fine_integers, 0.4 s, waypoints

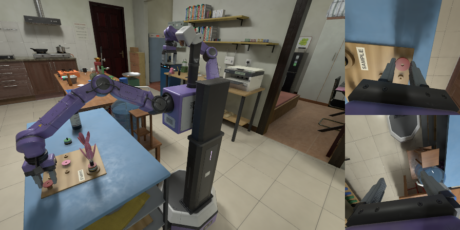R 414 -92 457, 0 0 -100, 0 100 0, 94. L 72 789 44, 0 0 -100, 16 99 0, 38. Base. Camera -617 675 604, 71 -56 -42, -61 -79 4
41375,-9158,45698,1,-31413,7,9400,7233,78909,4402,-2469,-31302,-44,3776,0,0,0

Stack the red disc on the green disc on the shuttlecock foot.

41382,-9219,45693,3,-31413,-11,9400,15184,76401,8225,-2474,-31298,-32,0,-6,-1,-5
